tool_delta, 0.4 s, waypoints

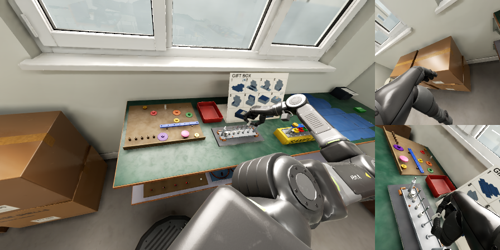R 387 464 477, -11 99 1, -77 -9 63, 1, tips 17 35 106, 19 56 108, 7 45 63, -10 43 56, -22 41 51. L -447 311 16, 0 100 0, 71 0 -70, 96, tips 15 12 123, 21 -106 124, 4 -106 125, -13 -107 122, -28 -104 102. Base. Head -46 41. Camera 559, 7 73 68, 99 -10 0

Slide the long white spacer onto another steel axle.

R498497533500500500499t501506498i501494497m500500500r500500500l500500500 L500500500500500500500 B500500500
